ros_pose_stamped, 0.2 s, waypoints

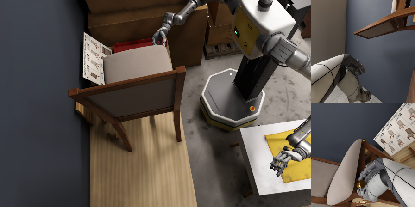R 567 -210 398, 16 99 0, 95 -15 -29, 18, tips 15 32 134, 26 65 135, 6 67 135, -11 47 60. L 309 729 368, 87 48 -13, -37 43 -82, 57, tips 13 -14 134, 25 -87 135, 6 -88 135, -11 -89 131. Base. Camera 825 748 1598, -6 -44 -90, -93 34 -10
right_pose: {position: {x: 0.5667, y: -0.2105, z: 0.3984}, orientation: {x: -0.600, y: -0.377, z: -0.465, w: 0.530}}
right_gripper: {position: 0.0185}
right_thumb: {thumb_x: 0.0155, thumb_y: 0.0317, thumb_z: 0.1339}
right_index: {index_x: 0.0262, index_y: 0.0655, index_z: 0.1348}
right_middle: {middle_x: 0.0061, middle_y: 0.0673, middle_z: 0.1354}
right_ring: {ring_x: -0.0107, ring_y: 0.0468, ring_z: 0.0603}
left_pose: {position: {x: 0.3090, y: 0.7292, z: 0.3678}, orientation: {x: -0.509, y: 0.554, z: -0.156, w: 0.640}}
left_gripper: {position: 0.0570}
left_thumb: {thumb_x: 0.0126, thumb_y: -0.0143, thumb_z: 0.1341}
left_index: {index_x: 0.0245, index_y: -0.0872, index_z: 0.1353}
left_middle: {middle_x: 0.0064, middle_y: -0.0878, middle_z: 0.1352}
left_ring: {ring_x: -0.0113, ring_y: -0.0886, ring_z: 0.1313}
base: {forward: 0.0000, left: 0.0000, turn_left: 0.000}

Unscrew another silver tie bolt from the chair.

right_pose: {position: {x: 0.5676, y: -0.2107, z: 0.3971}, orientation: {x: -0.507, y: -0.492, z: -0.571, w: 0.419}}
right_gripper: {position: 0.0035}
right_thumb: {thumb_x: 0.0185, thumb_y: 0.0641, thumb_z: 0.1209}
right_index: {index_x: 0.0233, index_y: 0.0513, index_z: 0.1294}
right_middle: {middle_x: 0.0056, middle_y: 0.0513, middle_z: 0.1284}
right_ring: {ring_x: -0.0106, ring_y: 0.0461, ring_z: 0.0606}
left_pose: {position: {x: 0.3088, y: 0.7291, z: 0.3678}, orientation: {x: -0.509, y: 0.554, z: -0.155, w: 0.640}}
left_gripper: {position: 0.0564}
left_thumb: {thumb_x: 0.0128, thumb_y: -0.0143, thumb_z: 0.1341}
left_index: {index_x: 0.0246, index_y: -0.0876, index_z: 0.1355}
left_middle: {middle_x: 0.0064, middle_y: -0.0874, middle_z: 0.1353}
left_ring: {ring_x: -0.0113, ring_y: -0.0884, ring_z: 0.1313}
base: {forward: -0.0001, left: 0.0000, turn_left: 0.000}
